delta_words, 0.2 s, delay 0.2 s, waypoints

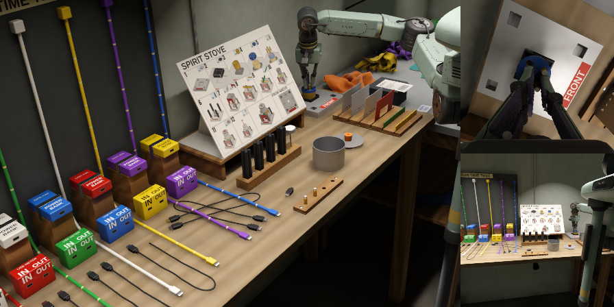R 232 752 1830, 5 98 17, 95 0 -30, 8. Base. Camera 1703, -4 49 87, 100 8 0

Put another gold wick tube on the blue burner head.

R down 1 open 7 B500500500
